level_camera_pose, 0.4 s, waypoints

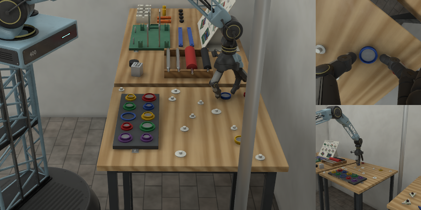R 283 902 1734, 0 100 0, 87 0 49, 53, tips 0 -39 176, 30 123 158, 0 37 179, -30 122 160. Camera 934, 0 49 87, 100 0 0
R571725683500600500587500549053t500500500i500500500m500500500r500500500

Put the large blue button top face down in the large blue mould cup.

R571727684500600500587500549027t500510500i500502499m500490500r500504497
